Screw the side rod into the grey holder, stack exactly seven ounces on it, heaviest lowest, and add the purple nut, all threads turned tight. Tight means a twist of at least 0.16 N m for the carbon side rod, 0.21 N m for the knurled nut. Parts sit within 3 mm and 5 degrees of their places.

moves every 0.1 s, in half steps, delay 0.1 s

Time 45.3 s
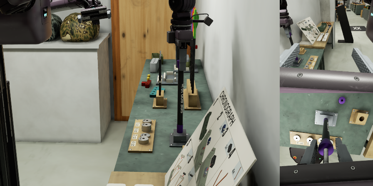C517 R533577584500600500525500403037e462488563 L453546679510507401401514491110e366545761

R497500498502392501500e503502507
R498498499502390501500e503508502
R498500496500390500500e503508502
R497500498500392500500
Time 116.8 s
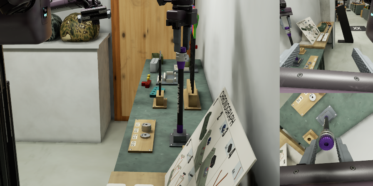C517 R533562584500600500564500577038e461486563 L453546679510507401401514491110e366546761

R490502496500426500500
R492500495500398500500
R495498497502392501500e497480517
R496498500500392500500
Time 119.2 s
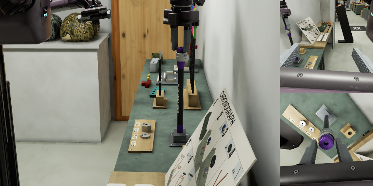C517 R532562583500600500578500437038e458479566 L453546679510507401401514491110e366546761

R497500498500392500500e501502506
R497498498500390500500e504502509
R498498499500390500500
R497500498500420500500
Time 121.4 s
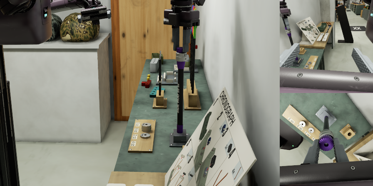C517 R532562584501600500564500423028e459483563 L453546679510507401401514491110e366546761

R494498494500612500500e506506506
R494498494500610500500e505502508
R494498494500612500500e506502509
R495498492500612500500e505502508
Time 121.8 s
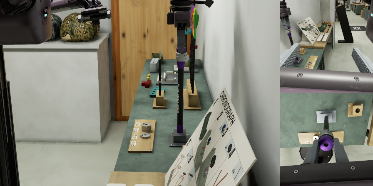C517 R532562584501600500487500401028e459483563 L453546679510507401401514491110e366546761

R494498491500612500500e506502509
R494498491499612502500e505506508
R494498491499612502500e505506508
R494498491499612502500e503500511
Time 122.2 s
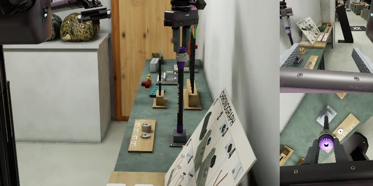C517 R532562584500600500418500443028e460483563 L453546679510507401401514491110e366546761

R492500490499612502500e504500509
R492500490499612502500e505504508
R492500490499614502500e505506508
R492498490499612502500e504504509
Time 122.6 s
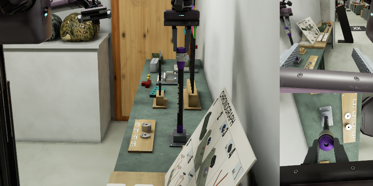C517 R533562584500600500402500522028e460483564 L453546679510507401401514491110e366546761

R489498491499612502500e505504508
R489498491499612502500e503504507
R489498491499612502500e505502508
R489498491499612502500e505502508
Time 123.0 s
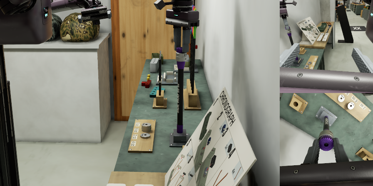C517 R533562584500600500451500587028e460483563 L453546679510507401401514491110e366546761

R488498493499612502500e505504508
R488498493499612502500e506510506
R488498493499612502500e510518504
R490498494499584502500e510518504
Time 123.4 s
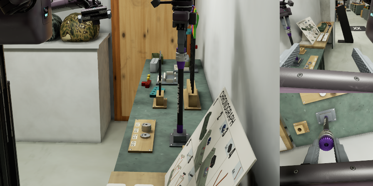C517 R533562584501600500531499595028e460484563 L453546679510507401401514491110e366546761

R490498494499538502500
hold
hold
R495498497500500500500
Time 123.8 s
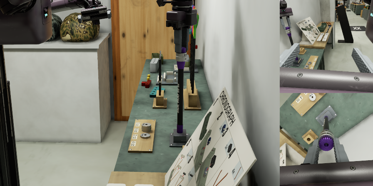C517 R533562584501600500563499577028e460485562 L453546679510507401401514491110e366546761

hold
hold
hold
R497498498
hold
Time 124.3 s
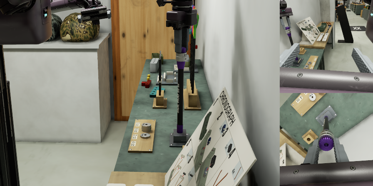C517 R533562584501600500563499578028e461486563 L453546679510507401401514491110e366546761

hold
hold
R497498498500500500510
hold
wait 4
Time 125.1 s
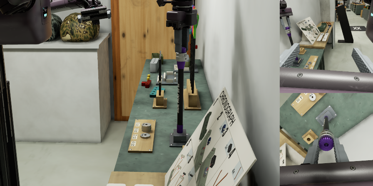C517 R533562584500600500563499578028e461486563 L453546679510507401401514491110e366546761

hold
hold
hold
R492500497499470502500
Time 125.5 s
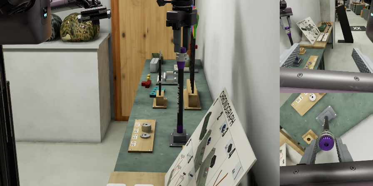C517 R533562584500600500563499578038e461486563 L453546679510507401401514491110e366546761

R490500496499424502500
R492498497502398501500
R493498496502392501500e493480512
R495500497500390500500e492476516
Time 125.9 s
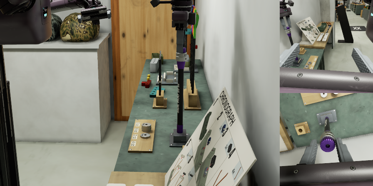C517 R532562583499600500511500599038e460484564 L453546679510507401401514491110e366546761

R497498498501390498500
R498498499500392500500
R497500498500392500500e502500508
R497500498500390500500
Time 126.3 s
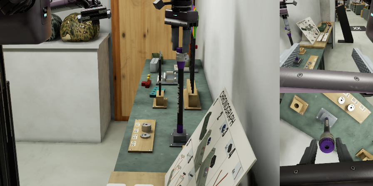C517 R532562583500600500434500575038e458479566 L453546679510507401401514491110e366546761

R497500498500390500500e503504502
R498498499500392500500e505506503
R497500498502392501500e503506502
R497500498500390500500
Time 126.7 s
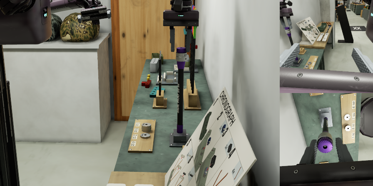C517 R532562583500600499400500502038e458479566 L453546679510507401401514491110e366546761

R497498498500390500500e502502504
R497498498500392500500e506510499
R497500498502392501500e504508500
R497500498502390501500e502504504
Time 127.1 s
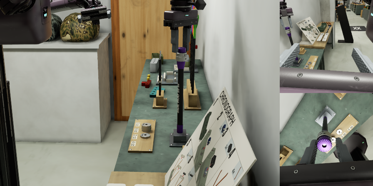C517 R532562583500600499431500427038e458479566 L453546679510507401401514491110e366546761

R497498498501390498500e502500504
R497498498501392498500e501500503
R497498498500392500500e504504505
R497498498500390500500e507506504
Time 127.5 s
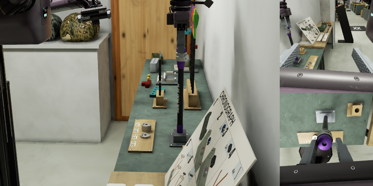C517 R532562583500600500507500400038e458479565 L453546679510507401401514491110e366546761

R498500499500390500500e505506503
R498500499500392500500e504504505
R497498498500390500500e503502507
R497498498502390501500e503502507
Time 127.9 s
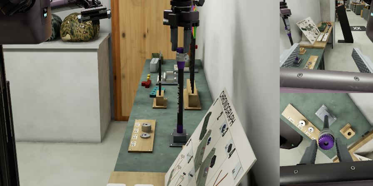C517 R532562583500600500579500438038e458479565 L453546679510507401401514491110e366546761

R497498498502392501500e504504505
R497500498500392500500
R497500498500392500500
R496498500500424500500
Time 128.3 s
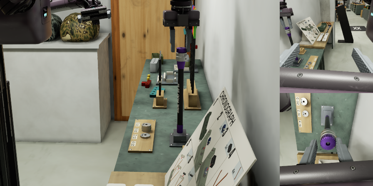C517 R532562583500600500599500516038e458478566 L453546679510507401401514491110e366546761

R496498500500468500500
hold
R497498498500500500462
hold
hold
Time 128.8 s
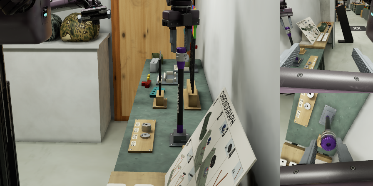C517 R532562583500600500592500540038e457476567 L453546679510507401401514491110e366546761

hold
hold
hold
R490500496502502501500
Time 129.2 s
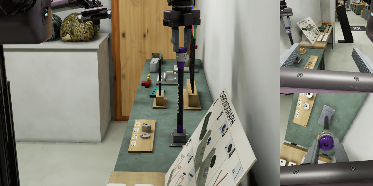C517 R533562584500600500592500540028e457476567 L453546679510507401401514491110e366546761

R490500496502532501500
R490500496500574500500
R490500496500600500500
R492500495500606500500
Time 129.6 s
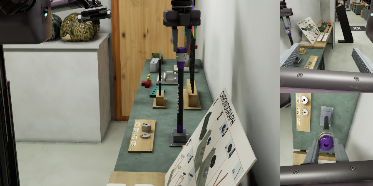C517 R533562584500600500600500505028e457478566 L453546679510507401401514491110e366546761

R492500495500608500500
R492500495500608500500
R492500495500608500500e511516502
R492500495500606500500e508512503
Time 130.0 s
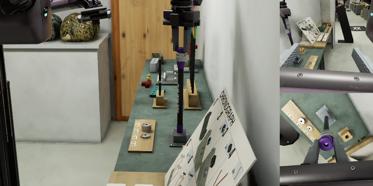C517 R532562584501600500573500432028e459482563 L453546679510507401401514491110e366546761

R492500495499606502500e506508506
R493500493499608502500e505506508
R493500493500608500500e505502508
R493500493499608502500e504502509
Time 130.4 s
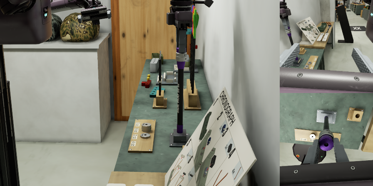C517 R532562584501600500502500400028e459483563 L453546679510507401401514491110e366546761

R493500493499608502500e504502509
R493500493500606500500e506506506
R494500491500590500500e506506506
R494500491499570502500e504504509
